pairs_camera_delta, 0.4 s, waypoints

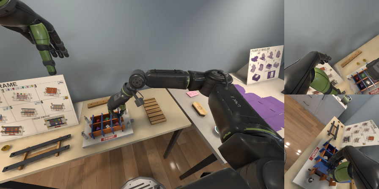R -119 104 508, -3 71 70, -96 17 -22, 1, tips 15 39 124, 24 54 125, 6 54 125, -10 42 56, -22 41 51. L -245 -99 292, 0 74 68, 29 65 -71, 96, tips 15 12 123, 21 -106 124, 4 -106 125, -13 -107 122, -28 -104 102. Base. Camera 549, 0 -74 -68

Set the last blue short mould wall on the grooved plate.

R: position x=+0 y=+3 z=+3 rotation rx=+0.1 ry=+0.0 rz=+0.1 grip=-1 thumb thumb_x=+1 thumb_y=+10 thumb_z=-4 index index_x=-1 index_y=-5 index_z=-2 middle middle_x=+0 middle_y=-6 middle_z=-3 ring ring_x=+1 ring_y=-1 ring_z=+0 little little_x=+1 little_y=-1 little_z=+1 | L: position x=+1 y=+0 z=+0 rotation rx=+0.1 ry=+0.0 rz=+0.0 | base forward=+0 left=+0 turn_left=+0.0
